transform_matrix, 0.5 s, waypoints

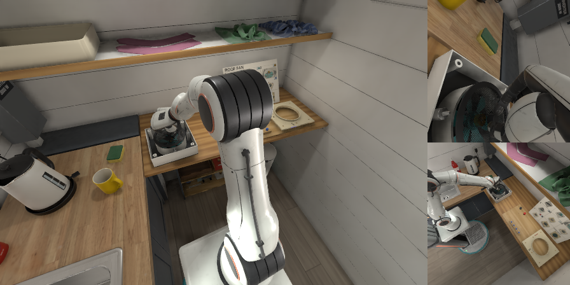R 710 89 106, 39 -19 -90, 46 89 2, 5, tips 20 49 176, 23 85 178, 9 64 89, -15 61 79, -31 60 72. Camera 15 125 725, 63 -27 -73, -40 -92 0
matrix: -0.794 0.462 0.394 0.710 0.422 0.887 -0.189 0.089 -0.437 0.017 -0.899 0.106; gripper: 0.005; thumb: 0.020 0.049 0.176; index: 0.023 0.085 0.178; middle: 0.009 0.064 0.089; ring: -0.015 0.061 0.079; little: -0.031 0.060 0.072

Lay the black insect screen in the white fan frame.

matrix: -0.797 0.462 0.388 0.710 0.423 0.887 -0.186 0.089 -0.430 0.016 -0.903 0.093; gripper: 0.000; thumb: 0.022 0.062 0.172; index: 0.024 0.073 0.174; ring: -0.014 0.061 0.080; little: -0.031 0.059 0.072
